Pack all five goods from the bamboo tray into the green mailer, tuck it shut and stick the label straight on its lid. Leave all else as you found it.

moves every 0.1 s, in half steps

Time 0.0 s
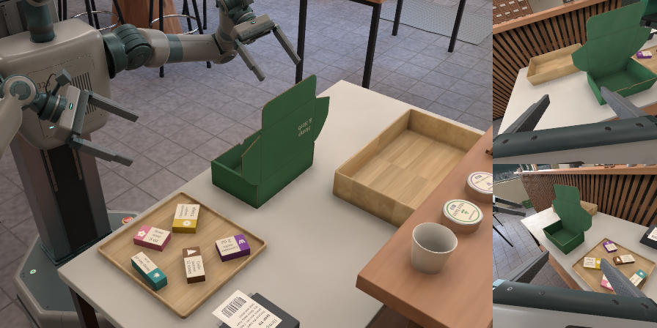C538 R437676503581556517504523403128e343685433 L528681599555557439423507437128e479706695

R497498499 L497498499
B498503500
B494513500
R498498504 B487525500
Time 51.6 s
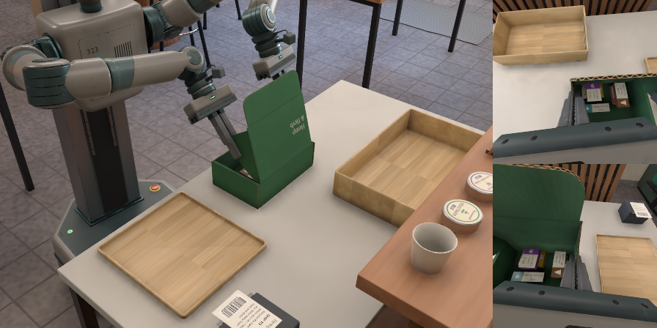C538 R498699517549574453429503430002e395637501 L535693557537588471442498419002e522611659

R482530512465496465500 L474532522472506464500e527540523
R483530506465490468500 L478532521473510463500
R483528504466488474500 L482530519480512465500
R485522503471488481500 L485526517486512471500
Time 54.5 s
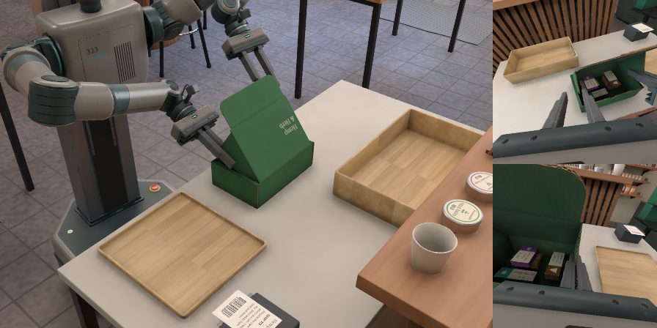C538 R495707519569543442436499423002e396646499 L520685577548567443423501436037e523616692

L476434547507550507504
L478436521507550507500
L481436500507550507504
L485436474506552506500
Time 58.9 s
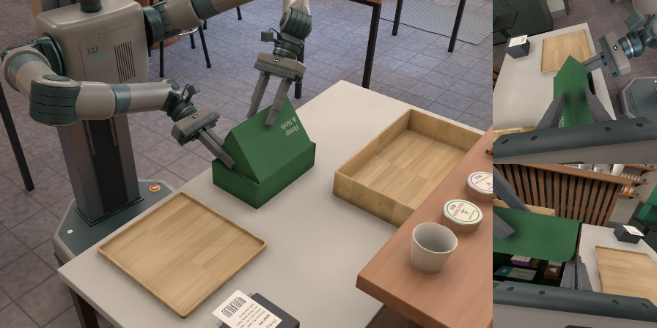C538 R495707518569542441435499424002e397646499 L510688541465578449424508565052e531628660

hold
hold
R497498502502498499510
hold
R497498502
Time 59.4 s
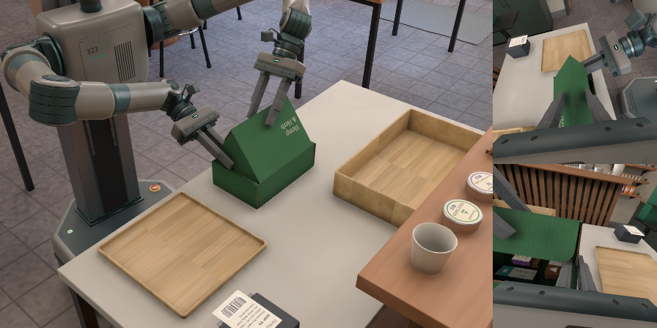C538 R495707519569542441436499424012e397646499 L510688541465578449424508565052e531628660

hold
R490496507
R474490522
R449484536501500502500
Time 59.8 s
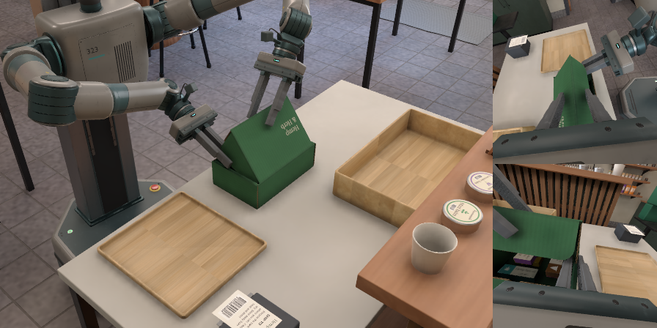C538 R493706520569543442436499423012e396646499 L510688541465578449424508565052e531628660

R423474539506502506500e475470495
R407470522510500515500e449456488 L497504502497500495500
R406468485509496525500e410440475 L490516507491500487500
R421470442503490534500e385440470 L485528514483498478497
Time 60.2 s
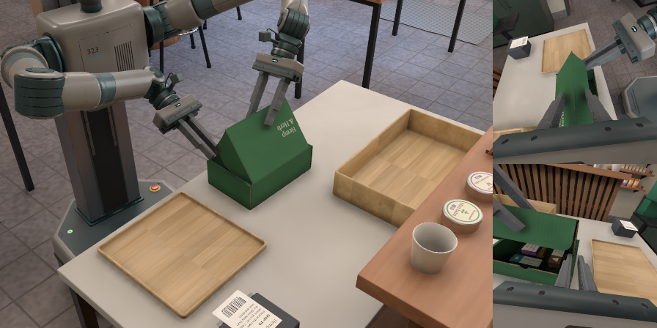C538 R481703523566550445437497422014e390641497 L509689541467577446425512565051e531627661

R450476406491486534500e385450470 L480540520478498469500
R479480384479480533504e402462478 L479550526474498464497
R502486372469478530500e422474484 L479560526472498461500
R512494373467476526503e440482489 L482558524472500464500
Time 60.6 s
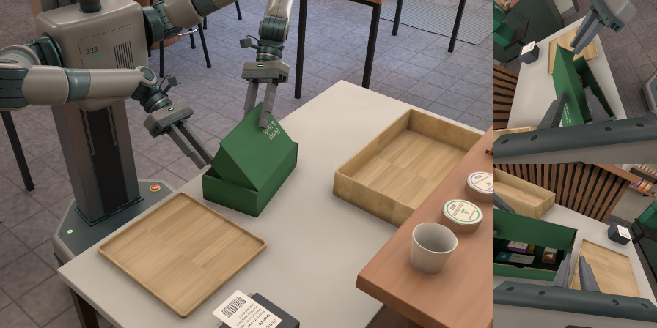C538 R478700510564556447447482417020e375634493 L507694543480574436428533561049e530624668

R514496386469480522500 L484550520478500469500e465434497
R513494410476482518500 L482536516485502477500e470446486
R512494427479484516500 L484530515488502482500e489480490
R513494425479484516503 L484526513e500500493
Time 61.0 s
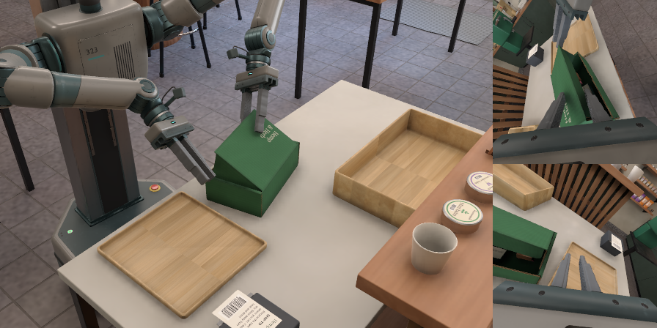C538 R480700493563556445459464416025e368631492 L505701545491567427435552555049e525615669

R518494410474480519500 L488524510499502498500
R519494404473478520500 L489520509506500506500e486478475
R514494415476480518500 L491516508512500511500e476462468
R510496431481484515500 L495508503513500513500e474458464
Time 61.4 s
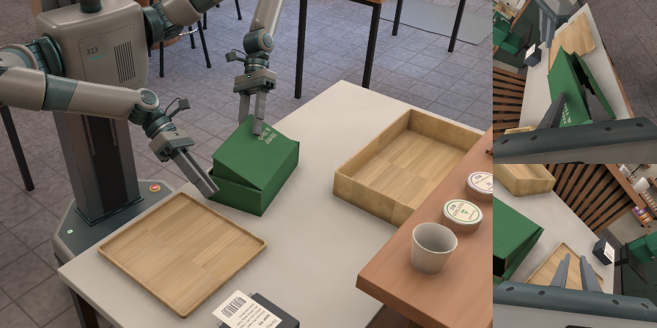C538 R483699479563555445473449418025e366630492 L503703546489568428434549557049e525614668

R508496447483488511500 L497504499513498513500e487480473
R507496452485490510503 L499502498513498513500
R509498451485490510505 L498502501514498515500
R513496432479484516500e497518492 L493508507516500518500
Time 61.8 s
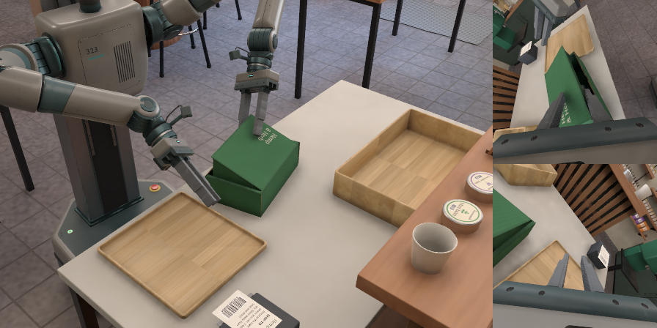C538 R484699471563554444481441422030e365630492 L503703546485572432431542559051e524613666

R518496410473480520503e498524489 L485516514519500521510
R516500389469476525500e495538484 L479528519518502520500
R515504380466472525503e500538486 L475540521515502516514
R511508378464472526500e499546484 L479544516508502509500
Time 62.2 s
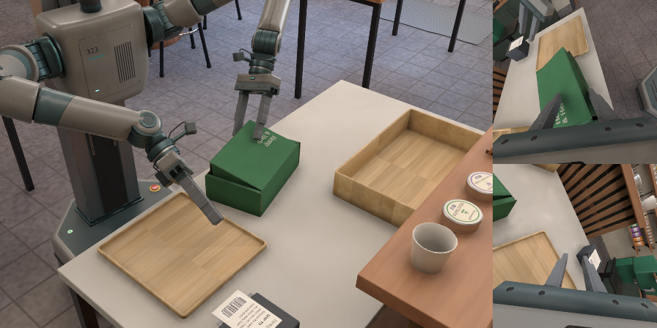C538 R488699455563553444499428431036e365634491 L501707548478575437428531562068e529621668

R507512379464472526500e503544486 L484546513502500503507
R502520379464472526500e505552485 L488548510500500500500
R498528377464472526505e510554486 L494556509501500497504
R500534376465472527500e508558487 L497556507
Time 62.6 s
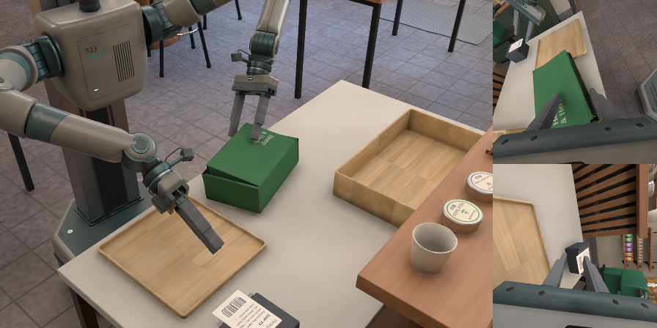C538 R488702437565551444519418447041e365640489 L499707550477573435427531561074e529622668

R500538379465472527500e517556489 L501554504
R500534390469476525500e519552492 L502536506
R499528410473480520500e518542495 L500514512
R499518441482486512500e512530497 L504482524
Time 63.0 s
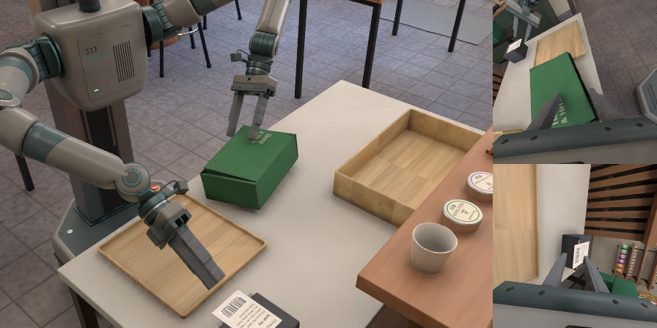C538 R488708420565551444536414463041e368648487 L498708550476573436427529561074e530623669

R499506469490492507503e506518498 L512452540
Re504508499 L538436559
L564428568
L587440575
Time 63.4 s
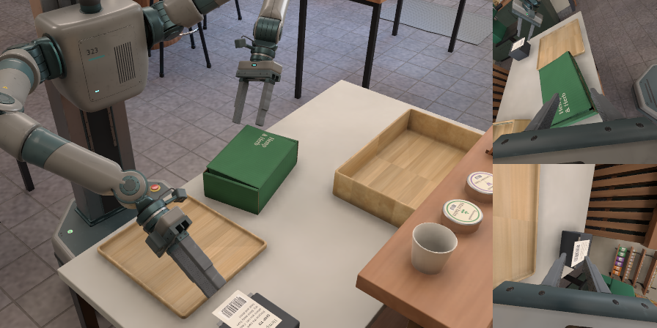C538 R488708418566550444538414467044e368650487 L504699558479574437427531561077e528622679

L600454573
L604460571
L598462570
L583466561
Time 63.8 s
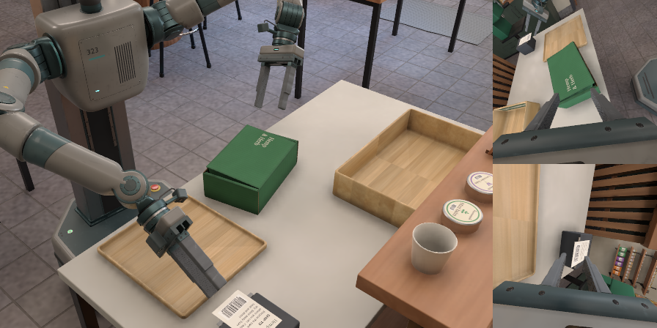C538 R488708417566550444538414467044e368650487 L520693569478575437428531562077e530631695

L562472548
L539484530
L520492516502500499500
L506496506
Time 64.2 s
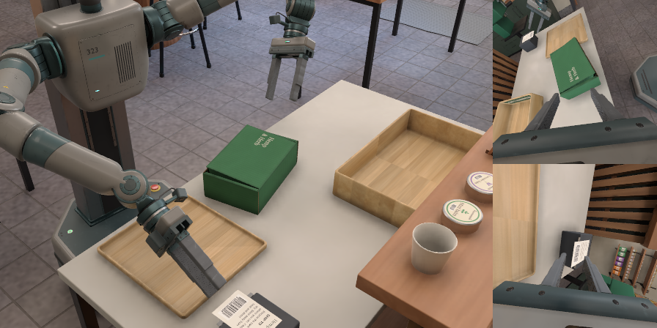C538 R488708418566550444538414467044e368650487 L526691574478575437428531562077e529634701

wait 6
L497498499
hold
hold
L486504478502496499500
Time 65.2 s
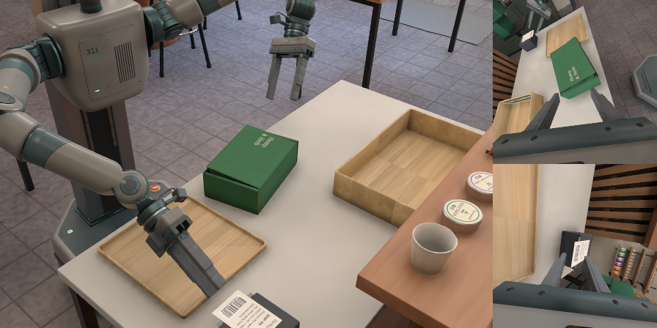C538 R488708418566550444538414467044e368650487 L527691574478575437428531562077e529634701

L472508456503492498500
L451516425505488497500e500444412
L435520401507484496500e493424380
L425524384507482496500
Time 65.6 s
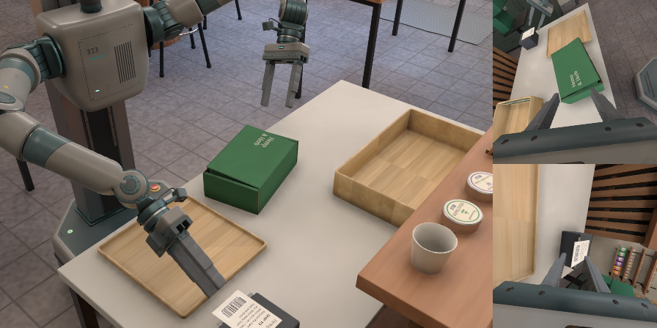C538 R488708418566550444538414467044e368650487 L521693565483577438425530559077e529627691

L419524379507480493500
L410524384507480493500e448396326
L398522395507480493500e441412333
L381520425507480493500e454448360
